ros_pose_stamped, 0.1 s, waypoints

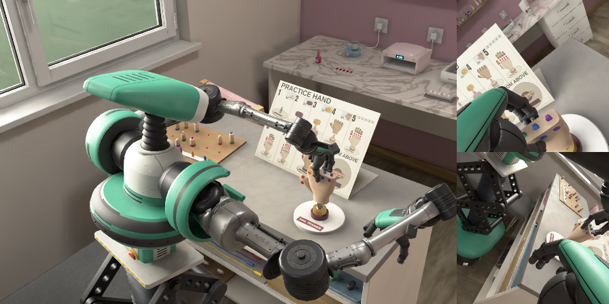R 330 -529 175, 1 0 -100, -6 100 0, 65, tips 15 7 124, 24 87 126, 7 87 125, -10 41 66, -21 39 60. L 479 -207 169, 2 0 -100, -99 -13 -2, 21, tips 15 -26 124, 23 -63 125, 6 -63 125, -10 -43 56, -22 -42 51. Base. Camera -523 -998 1037, 54 66 -52, 75 -65 -5
right_pose: {position: {x: 0.3297, y: -0.5291, z: 0.1751}, orientation: {x: -0.032, y: 0.999, z: 0.002, w: 0.006}}
right_gripper: {position: 0.0654}
right_thumb: {thumb_x: 0.0146, thumb_y: 0.0069, thumb_z: 0.1240}
right_index: {index_x: 0.0237, index_y: 0.0873, index_z: 0.1255}
right_middle: {middle_x: 0.0067, middle_y: 0.0874, middle_z: 0.1254}
right_ring: {ring_x: -0.0096, ring_y: 0.0406, ring_z: 0.0662}
right_little: {little_x: -0.0214, little_y: 0.0390, little_z: 0.0597}
left_pose: {position: {x: 0.4789, y: -0.2069, z: 0.1688}, orientation: {x: -0.753, y: 0.658, z: -0.008, w: 0.009}}
left_gripper: {position: 0.0215}
left_thumb: {thumb_x: 0.0146, thumb_y: -0.0262, thumb_z: 0.1239}
left_index: {index_x: 0.0228, index_y: -0.0626, index_z: 0.1249}
left_middle: {middle_x: 0.0059, middle_y: -0.0627, middle_z: 0.1253}
left_ring: {ring_x: -0.0099, ring_y: -0.0427, ring_z: 0.0555}
left_little: {little_x: -0.0218, little_y: -0.0418, little_z: 0.0507}
base: {forward: 0.0000, left: 0.0000, turn_left: 0.000}

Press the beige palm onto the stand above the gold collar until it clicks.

right_pose: {position: {x: 0.3297, y: -0.5285, z: 0.1754}, orientation: {x: -0.036, y: 0.999, z: 0.004, w: 0.003}}
right_gripper: {position: 0.0651}
right_thumb: {thumb_x: 0.0147, thumb_y: 0.0067, thumb_z: 0.1240}
right_index: {index_x: 0.0237, index_y: 0.0875, index_z: 0.1255}
right_middle: {middle_x: 0.0067, middle_y: 0.0875, middle_z: 0.1254}
right_ring: {ring_x: -0.0097, ring_y: 0.0406, ring_z: 0.0653}
right_little: {little_x: -0.0217, little_y: 0.0400, little_z: 0.0583}
left_pose: {position: {x: 0.4795, y: -0.2048, z: 0.1684}, orientation: {x: -0.756, y: 0.655, z: -0.006, w: 0.006}}
left_gripper: {position: 0.0069}
left_thumb: {thumb_x: 0.0179, thumb_y: -0.0542, thumb_z: 0.1140}
left_index: {index_x: 0.0216, index_y: -0.0485, index_z: 0.1207}
left_middle: {middle_x: 0.0055, middle_y: -0.0487, middle_z: 0.1190}
left_ring: {ring_x: -0.0101, ring_y: -0.0422, ring_z: 0.0561}
left_little: {little_x: -0.0214, little_y: -0.0418, little_z: 0.0507}
base: {forward: 0.0000, left: -0.0004, turn_left: 0.000}
